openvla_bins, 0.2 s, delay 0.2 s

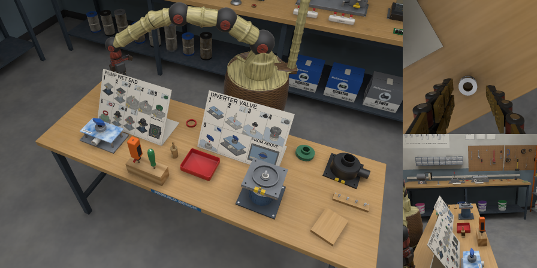R -471 -289 1939, 2 69 73, -61 -57 55, 48. Base. Camera 1259, -2 -69 -72

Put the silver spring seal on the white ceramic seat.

130 132 132 128 128 128 93 128 128 128
